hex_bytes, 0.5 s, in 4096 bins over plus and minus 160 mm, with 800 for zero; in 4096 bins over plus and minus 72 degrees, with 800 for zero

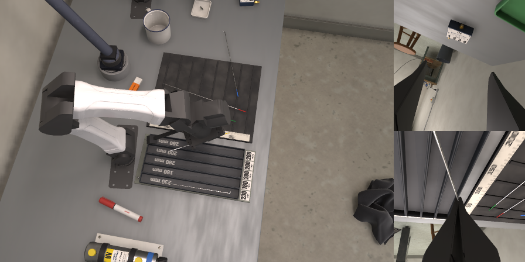R -6 960 323, 34 94 11, -31 1 95, 0. L 35 908 890, 71 70 -5, -8 15 99, 75. Camera 1032, -1 94 35, 100 1 0

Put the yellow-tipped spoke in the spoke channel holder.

92C41388E9027F2AC5FFF800800800800800800000
